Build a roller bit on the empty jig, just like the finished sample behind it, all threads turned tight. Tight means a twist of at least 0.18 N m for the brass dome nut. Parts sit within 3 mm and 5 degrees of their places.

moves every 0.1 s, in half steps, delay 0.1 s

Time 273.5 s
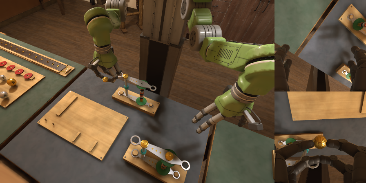C550 R471620375499600499408500539021t518482631i518519631m482504630r482492630e475579449 L569612314500600500401500484127t518574647i518426647m482426647r482574647e565577386

R603494510502414499500
R602500508502418499500
R592502506500426497500e512504489 Le500498500
R576502505499438498500e512506486
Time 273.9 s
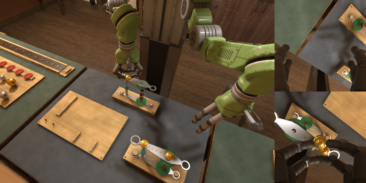C550 R493619377499600500402499478021t518482631i518519631m482504630r482492630e477578449 L569612314500600500401500484127t518574647i518426647m482426647r482574647e565577386

R554502505499456498500e509502488
R532500503500474497500t501505497e507498492
R515500504500488497500e504500495
Re500500497
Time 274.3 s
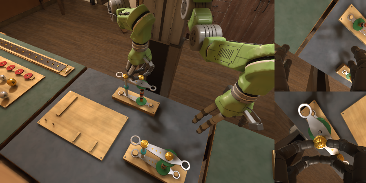C550 R503620377500600500413500451021t518482631i518519631m482504630r482492630e479578447 L569612314500600500401500484127t518574647i518426647m482426647r482574647e565577386

hold
hold
R502508496
R506518488
